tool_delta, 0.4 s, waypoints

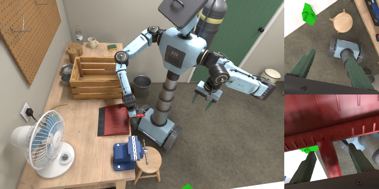R 47 975 673, 21 98 3, -13 0 99, 65. L 376 610 531, 0 100 0, -80 0 60, 65. Camera 1851, 8 73 68, 99 -11 0

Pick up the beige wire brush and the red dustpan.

R504532396500507500500 L500500500
